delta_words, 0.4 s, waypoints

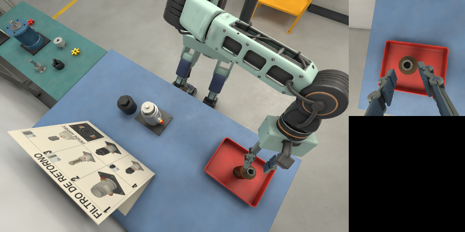R 214 530 35, -9 93 -35, -97 0 25, 46. Camera 721, -7 93 35, 100 8 0

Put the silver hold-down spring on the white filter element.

R left 5 down 45 near 16 close 5
